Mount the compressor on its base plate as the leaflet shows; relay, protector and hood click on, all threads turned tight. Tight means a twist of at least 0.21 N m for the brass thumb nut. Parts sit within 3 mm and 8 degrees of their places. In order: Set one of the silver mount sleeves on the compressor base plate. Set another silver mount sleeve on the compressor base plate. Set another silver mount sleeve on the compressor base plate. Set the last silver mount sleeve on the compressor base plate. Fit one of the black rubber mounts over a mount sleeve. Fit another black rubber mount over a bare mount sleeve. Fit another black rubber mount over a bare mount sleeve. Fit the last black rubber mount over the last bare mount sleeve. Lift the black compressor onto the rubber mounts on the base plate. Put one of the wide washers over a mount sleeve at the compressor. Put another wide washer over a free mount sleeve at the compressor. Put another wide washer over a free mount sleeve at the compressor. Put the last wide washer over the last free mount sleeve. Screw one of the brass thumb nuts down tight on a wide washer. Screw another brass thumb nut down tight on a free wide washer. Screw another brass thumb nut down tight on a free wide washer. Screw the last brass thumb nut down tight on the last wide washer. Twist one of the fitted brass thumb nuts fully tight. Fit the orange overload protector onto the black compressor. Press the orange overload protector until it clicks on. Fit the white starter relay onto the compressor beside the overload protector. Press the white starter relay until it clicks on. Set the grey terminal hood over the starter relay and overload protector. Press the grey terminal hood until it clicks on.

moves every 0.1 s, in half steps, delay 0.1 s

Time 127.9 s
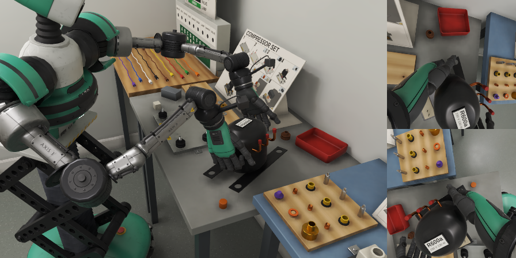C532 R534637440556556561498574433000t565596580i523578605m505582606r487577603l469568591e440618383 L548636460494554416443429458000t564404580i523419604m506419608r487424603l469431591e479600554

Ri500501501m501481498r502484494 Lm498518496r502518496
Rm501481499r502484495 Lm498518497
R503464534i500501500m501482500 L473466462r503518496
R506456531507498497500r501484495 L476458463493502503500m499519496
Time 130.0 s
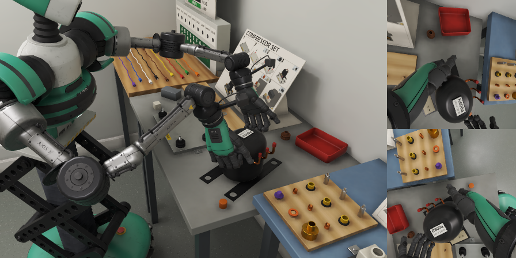C532 R532635438555557561497574433000t565596580i523581605m505577610r487578606l469568591e440617382 L548636462493554416444428458000t564404580i523419604m505429605r488437598l469431591e479600554

R501534506503504496500m500506501 L507528505m500491505r499488506
R497534508502504495500 L506526508m500491504
R495530509502504495500 L506522513m499493502
R495528509 L510520515499502498500
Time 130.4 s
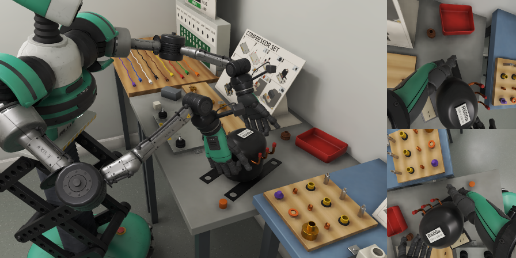C532 R532642439557555561497576435000t565596580i523581605m505584611r487578606l469568591e438621382 L549642463493554416444428458000t564404580i523419604m506420610r487423606l469431591e479603554

R497524508501502497500 L517514516496506497500
L525506519494508496500
L521500516496508495500
L511498508
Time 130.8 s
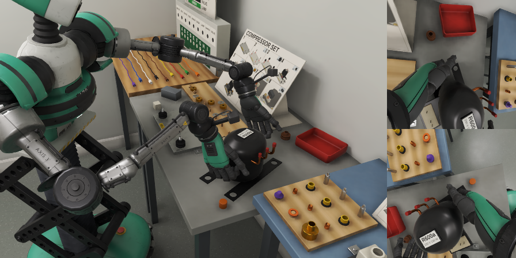C532 R531647441560553560498576435000t565596580i523581605m505584611r487578606l469568591e436624383 L553646466491553415442428462000t564404580i523419604m505416611r487422606l469431591e478604554

L501498502499500498500
L500496500
hold
hold
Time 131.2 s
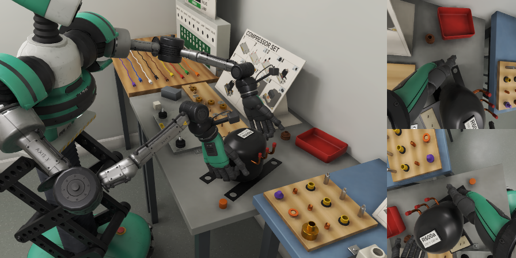C532 R531646441560553560498576435000t565596580i523581605m505585611r487578606l469568591e436624383 L554645467491552415440429463000t564404580i523419604m505416611r487422606l469431591e478605555

Rm500499500
hold
hold
Rm499498500 L499498498
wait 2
Rm500498500
hold
R501498502499502498500 L497498499501502502500
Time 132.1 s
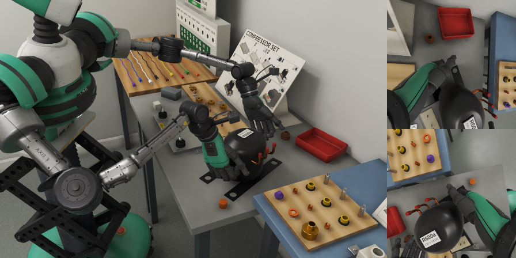C532 R531646440560553560498576435000t565596580i523581605m504584611r487578606l469568591e436624383 L554645467491552415440429463000t564404580i523419604m505416611r487422606l469431591e478605554

R499500503496508495500 L492500497503512505500
R498502505491514491500m501498500 L486502493506520508500
R499504507490518489500 L482502491509524509500
R501504506490518489500m501499500e500522522 L481502489507522510500
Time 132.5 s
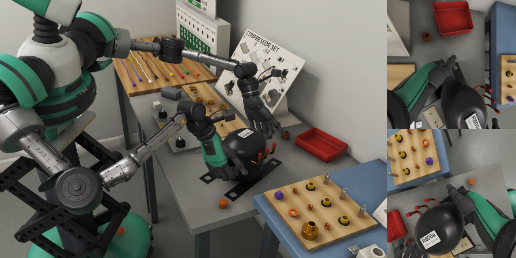C532 R531647441566553554496573432000t565596580i523581605m505583611r487578606l469568591e436625383 L551646466480554418440427467000t564404580i523419604m505416611r487422606l469431591e479604552

R501506506494512492500 L482504486e507494486
R503508505e496522520 L485506483501504502500e502496495
R503502507e497516517 L487502482
R504502509m500500501e500516518 L488502484
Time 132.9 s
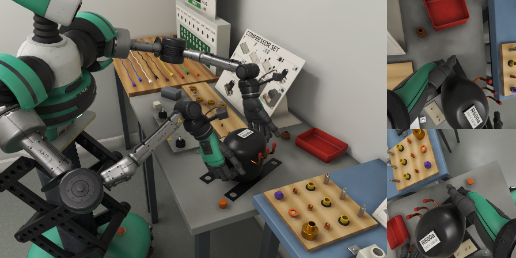C532 R532648441571552547494571429000t565596580i523581605m505583610r487578606l469568591e436628387 L548647463472555421440426470000t564404580i523419604m505416611r487422606l469431591e480603549

R505498511m499500501e500512518 L489498487
R506498513504500498500e498514519 L491498491498502501500
R507496514m499499502e498514519 L490498489
R506496517e498514519 L491498486m500503501
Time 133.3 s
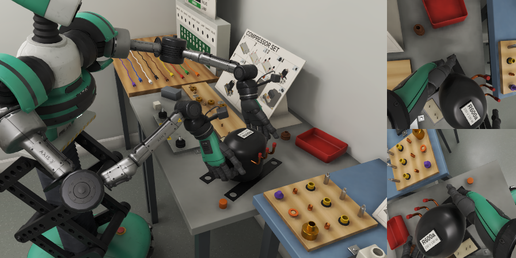C532 R532648441572552546494571430000t565596580i523581605m505585610r486580606l469568591e435631390 L546647461472555421440426470000t564404580i523418604m505414610r487422606l469431591e480604549

R507496519505498497500r501497500e499514521 L489498485497502504500i500502501
R507498519e498514519 L488496484
R507498519m499495503r501495500 Li499503501m500505501
R507498519505498496500r501494500 L487498482i499504501m500506501
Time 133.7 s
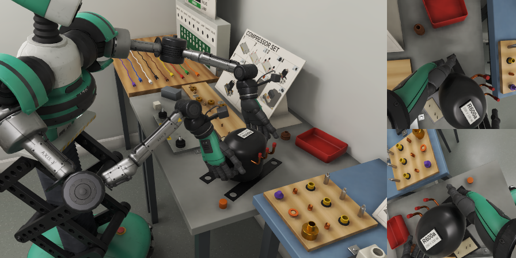C532 R532647442571553547494571430000t565596580i523581605m505587610r487582606l469568591e435633392 L546646461472555421440426469000t564404580i524417605m505412611r487422606l469431591e481604549

Rm499494503 Li499505500m500507501r499500500
Rm500493503r500493500 Lm500508501
R507496519r500492500 L487498482i499506500m500509501
R510488520m500492503 L487490482m501510501
R510478522r500492499 L486482480i500507500r501500500
R510468522m500491502 L485470478496502500500m501511500
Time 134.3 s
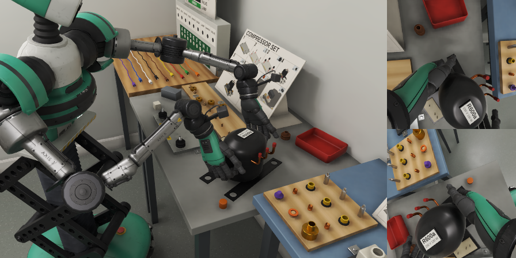C532 R532647441571553546494570429000t565596580i523581605m505587611r487581606l469568591e435634392 L546646461472555421440426469000t564404580i523417605m504412611r486422606l469431591e481603549

R511458523r501491499 L486462476i500508499m501513499
R509450524505498493500m501487499r501490499 L484454476496504500500i499508499m501514498
R509442524m501484498 L486444476m501516498r501505498
R509432523m501482497r503485497 L484434476m501518496r501508497
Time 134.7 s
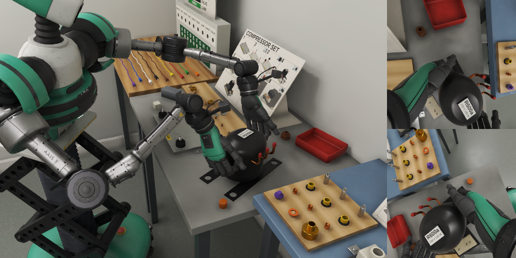C532 R532643442570554546492570429000t565596580i523581605m504593614r485585607l469568591e436632393 L546643461473556422441426468000t564404580i524418605m504409613r486415608l469431591e481602549

R503424521505498491500m502478495r504481496 L480424476i499509498m501521495r502511496
R499420521m502476494r505478494 L475422476i499509498m501523494r503513496
R499422521m501475493r504476492e524470508 L475426476m502526492r502512497
R489494501499500498500m501476493r505474490 L489494501499500498500m502528490r503513498
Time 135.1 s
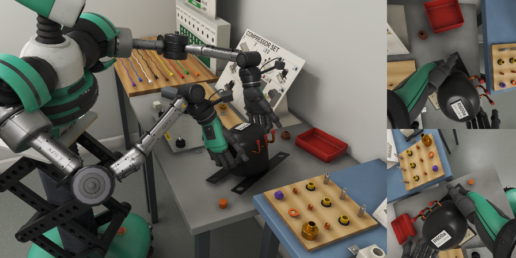C532 R533636442571554546492570429000t565596580i523581605m505592613r483590610l469568591e439630394 L547635461472556422441426468000t564404580i523422604m504405615r485416605l469431591e482599549

Rm501476494r504473489 Li499503501m501529489r503514497
Rm500482494r503479490 Li499500501m500525489r502510499
Rm500489496 Li500495501m500524488r500505500
Rm499495499r500495499 L490468489i501494501m501528487r500504501
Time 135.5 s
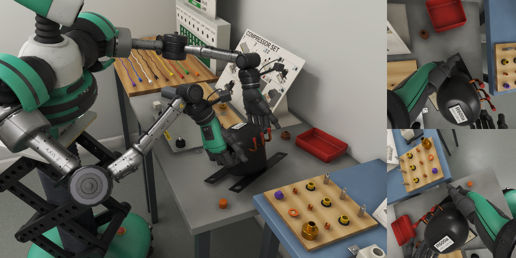C532 R532636440571554545492569428000t565596580i523581605m506574607r488566599l469568591e439629393 L547638463472557423442426467000t564404580i522426604m504408615r488425603l469431591e481600549

Rm499504502r499509505 Lm501517493r499496502
Rm499511505r499515507 Lm500490505r499494502
R504506494502494499500m500514505r499513506 L507502505500496500500m500485508r499494502
R500512487503488496500r499508503 L509502514497490499500m499483508r499496501
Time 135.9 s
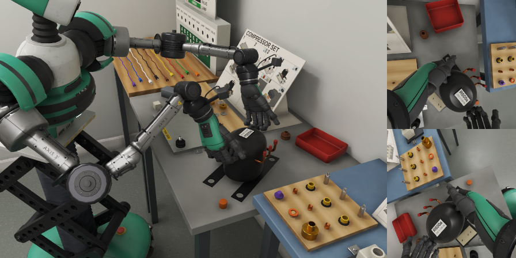C532 R531635442571554545493570429000t565596580i523581605m505573608r488570603l469568591e439629394 L545634462473556422440426468000t564404580i523420605m505434603r487426605l469431591e481599549

R500522482503482496500m500509503 L504510518496486497500m499487505
R505528482504480498500m500508503 L500520518497482499500m499491503r500499500
R506530488502486499500m500502500 L498530514500486500500m500498500
R503536496 L498536505500494500500
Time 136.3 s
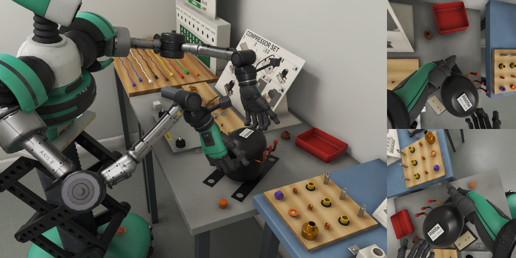C532 R532639439566552554502571430000t565596580i523581605m505585611r487578606l469568591e435631390 L547636465480555419443426464000t564404580i523420605m504414612r487422606l469431591e480601553

R502536504m500498499 L496534497m501502499
R502530508500500500500m500499500 L495530494
R503518512 L494518487m500501500
R507508514 L490510485
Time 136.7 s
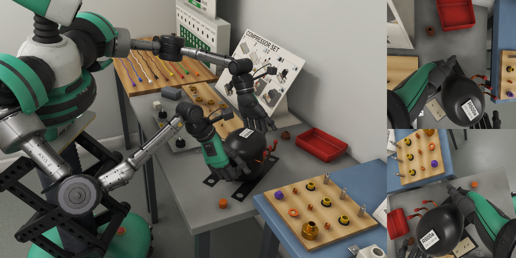C532 R532646440565552556503572430000t565596580i523581605m505584611r487578606l469568591e433634390 L546644465482555418444426462000t564404580i523420605m505415611r487422606l469431591e479603554

R508500516 L490502483
R506496517502500499500 L490498483498500501500
R506496522504498498500 L486496480496502502500
R507494523505498497500m500497501 L484496476m500503501
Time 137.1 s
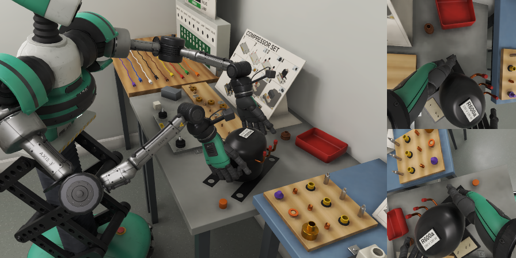C532 R533648441565552555503571430000t565596580i523581605m505586610r487580605l469568591e434634392 L545645463483556419444427461000t564404580i523419604m505414610r487422606l469431591e479604553

R506494526506498495500i500499500 L483496473495504503500m500505501r500501500
R507494528m500495502r500497501 L481496469
R507494528i500497500m500493502r500496501 L481496469493504503500i500505501m500507502
R507494528507498497500r500495501 Lm500509502r500503500
